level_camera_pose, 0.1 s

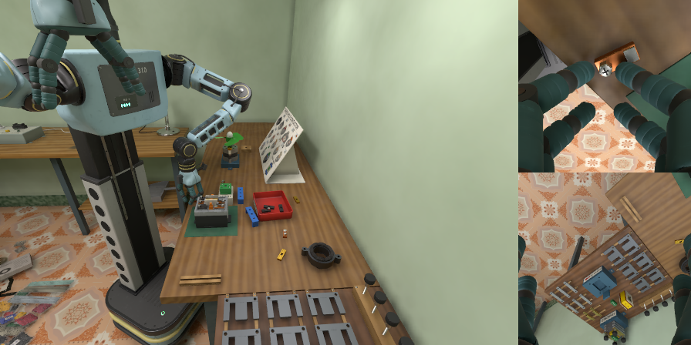R -263 75 397, 0 100 0, 58 0 81, 112, tips 19 -66 131, 19 66 131, -19 66 132, -19 -66 131. L -257 557 791, 0 100 0, 80 0 -60, 14, tips 18 15 131, 19 -15 131, -19 -15 131, -19 16 131. Base. Camera 582, 1 48 88, 100 -3 0
R434519349500600500558500581112t500500500i500500500m500500500r500500500 L436639448500600500580500440014t500500500i500500500m500500500r500500500 B500500500

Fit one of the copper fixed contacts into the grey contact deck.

Rr500501500 L436640448500600500580500440015r500499500
